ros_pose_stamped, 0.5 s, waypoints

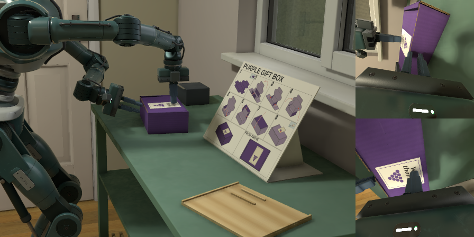R 553 -29 98, 3 -2 -100, 100 0 3, 0. L 419 -29 73, 94 1 -34, -34 0 -94, 15. Base. Camera 205 -1876 581, 19 94 -28, 98 -19 2
right_pose: {position: {x: 0.5531, y: -0.0289, z: 0.0975}, orientation: {x: 0.705, y: 0.709, z: 0.004, w: 0.017}}
right_gripper: {position: 0.0000}
left_pose: {position: {x: 0.4187, y: -0.0288, z: 0.0735}, orientation: {x: -0.579, y: 0.577, z: -0.405, w: 0.409}}
left_gripper: {position: 0.0150}
base: {forward: 0.0000, left: 0.0000, turn_left: 0.000}

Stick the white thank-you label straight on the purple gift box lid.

right_pose: {position: {x: 0.5328, y: -0.0295, z: 0.0860}, orientation: {x: 0.706, y: 0.708, z: 0.004, w: 0.017}}
left_pose: {position: {x: 0.4267, y: -0.0285, z: 0.0635}, orientation: {x: -0.579, y: 0.580, z: -0.405, w: 0.406}}
base: {forward: -0.0001, left: -0.0001, turn_left: 0.000}
